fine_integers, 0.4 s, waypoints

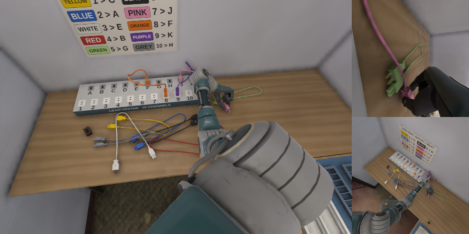R 270 -583 21, -65 14 -75, -21 -98 -1, 2, tips 18 35 124, 16 59 126, 7 45 63, -10 43 56, -22 41 51. Base. Head -45 57. Camera 102 -54 693, 38 -38 -84, -71 -71 0
27001,-58265,2051,-28484,2959,10766,207,1842,3474,12405,1589,5898,12550,654,4464,6289,-1008,4283,5569,-2177,4133,5118,0,0,0,-7826,10006

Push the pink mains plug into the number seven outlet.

26320,-57700,4413,-28525,2947,10813,0,2016,5645,11524,1995,3579,11573,650,4471,6351,-966,4167,5628,-2118,4061,5134,5,-1,7,-7823,10006
